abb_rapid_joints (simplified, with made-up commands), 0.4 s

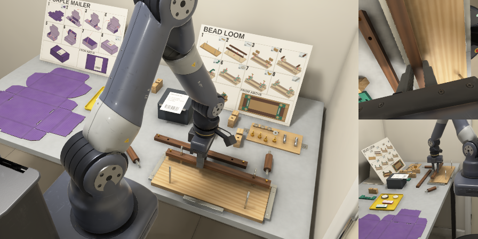R joints 28 37 114 0 30 62, 355 -153 52, -1 1 -100, -100 0 1, 21. Torso joints 539. Base. Camera -317 -341 789, 72 28 -64, 38 -92 2
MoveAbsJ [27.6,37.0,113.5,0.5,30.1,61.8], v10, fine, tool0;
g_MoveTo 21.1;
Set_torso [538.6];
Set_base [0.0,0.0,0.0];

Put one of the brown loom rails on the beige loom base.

MoveAbsJ [27.6,38.8,113.5,0.4,28.3,61.8], v30, fine, tool0;
g_MoveTo 0.0;
Set_base [0.1,0.1,0.0];
